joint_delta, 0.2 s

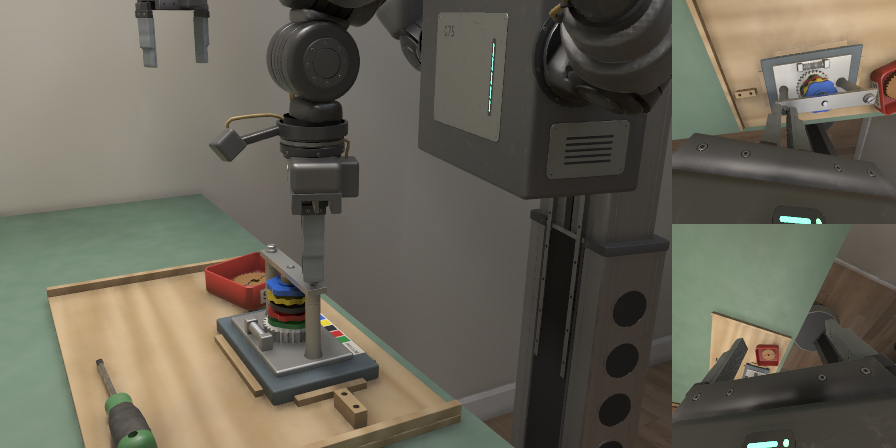R joints 144 19 -136 94 -64 48 -159, 530 -240 1168, 0 0 -100, -71 -70 0, 110. L joints 122 40 -119 127 -69 14 164, 433 273 988, 0 -1 -100, -17 -98 1, 9. Torso joints 707. Camera 589 906 1239, -26 -92 -30, -96 27 0

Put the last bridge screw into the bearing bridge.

L505496493500505501210491
